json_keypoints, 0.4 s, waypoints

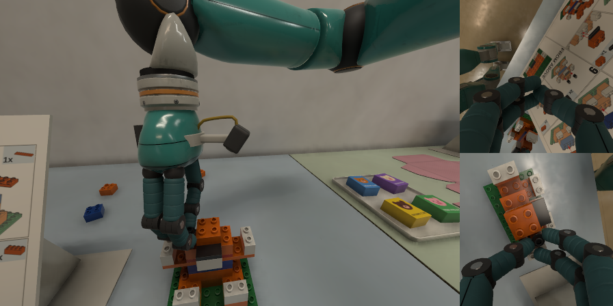R 332 -103 123, -15 8 -99, -66 73 16, 3, tips 0 -11 145, 12 14 147, -12 4 143. L 360 152 217, -1 0 -100, 100 -4 -1, 0, tips 0 5 144, 12 -3 146, -12 -3 146. Base. Head -38 23. Camera 181 -57 290, 72 -57 -39, -62 -78 0
{"right": {"points": [349.9, -112.6, 241.7, 339.4, -111.6, 121.6, 324.5, -95.0, 125.2], "thumb": [0.0, -10.7, 144.6], "index": [11.5, 14.3, 146.7], "middle": [-11.5, 3.8, 143.2]}, "left": {"points": [360.8, 152.3, 336.9, 369.6, 152.0, 216.8, 349.7, 152.8, 217.0], "thumb": [0.0, 5.0, 144.4], "index": [11.5, -2.9, 146.0], "middle": [-11.5, -2.9, 146.3]}, "base": [0.0, 0.0, 0.000], "head": [-0.669, 0.399]}

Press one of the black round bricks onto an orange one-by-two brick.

{"right": {"points": [349.9, -112.7, 236.2, 338.6, -110.8, 116.3, 325.4, -96.2, 119.5], "thumb": [0.0, -2.7, 141.3], "index": [11.5, 0.4, 141.3], "middle": [-11.5, 4.0, 143.2]}, "left": {"points": [360.5, 151.9, 337.1, 369.6, 151.6, 217.0, 349.3, 152.4, 217.2], "thumb": [0.0, 3.6, 143.7], "index": [11.5, -1.6, 145.6], "middle": [-11.5, -1.7, 145.8]}, "base": [-0.1, 0.2, 0.000]}
